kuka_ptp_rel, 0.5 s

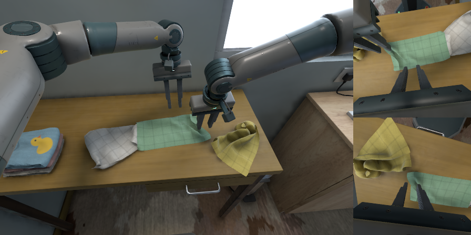R joints 107 33 -121 124 -102 64 -93, 535 -146 904, 19 0 -98, -10 100 -2, 32. L joints 94 8 -100 75 -74 84 67, 623 -39 936, -17 -5 -98, -4 100 -4, 30. Torso joints 696. Base. Head -5 49. Camera 135 -7 1418, 65 -5 -75, -8 -100 0

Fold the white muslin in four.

R: PTP_REL {A1 -1.82, A2 -0.53, A3 -0.35, A4 -0.91, A5 -1.86, A6 -0.60, A7 0.51}
R: GRIP(32.8)
L: PTP_REL {A1 -3.56, A2 -9.84, A3 -1.57, A4 -12.76, A5 -0.55, A6 0.63, A7 0.01}
